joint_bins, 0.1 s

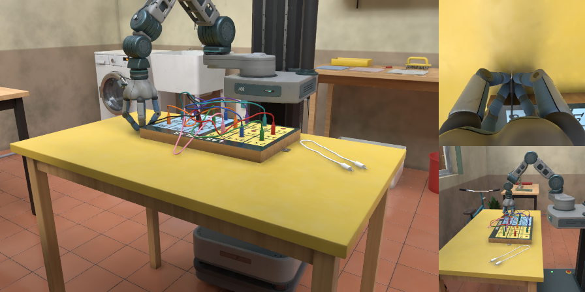R joints 80 -66 40 106 0 33 -139, 466 -251 22, 1 0 -100, -59 81 0, 18, tips 0 -18 157, 17 0 158, 0 19 158, -19 0 158. Torso joints 573. Base. Camera 1447 556 349, -84 -44 -31, -46 89 -1

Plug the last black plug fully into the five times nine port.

128 128 126 128 128 129 128 15 128 131 126 123 128 126 128 124 126 133 128 126 128 128 128 128
